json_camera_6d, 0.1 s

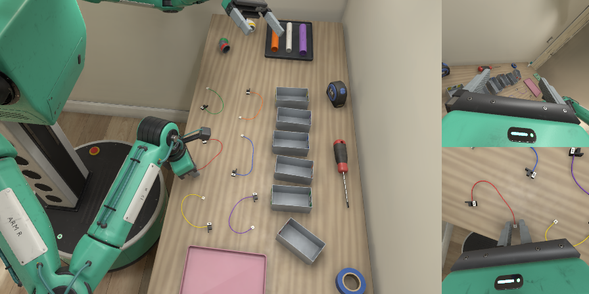R -76 61 945, 31 44 84, 38 75 -53, 18. L 107 -295 865, 48 81 -35, -76 18 -63, 110. Camera 828, -1 -57 -82
{"right": {"position": [-0.076, 0.061, 0.945], "rotation": [0.869, -0.491, -0.068, 0.385, 0.755, -0.532], "gripper": 0.018}, "left": {"position": [0.107, -0.295, 0.865], "rotation": [0.448, -0.562, -0.696, -0.757, 0.177, -0.629], "gripper": 0.110}}

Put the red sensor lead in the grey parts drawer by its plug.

{"right": {"position": [-0.076, 0.061, 0.945], "rotation": [0.868, -0.491, -0.068, 0.385, 0.754, -0.533], "gripper": 0.000}, "left": {"position": [0.107, -0.295, 0.865], "rotation": [0.446, -0.562, -0.697, -0.758, 0.178, -0.628], "gripper": 0.110}}
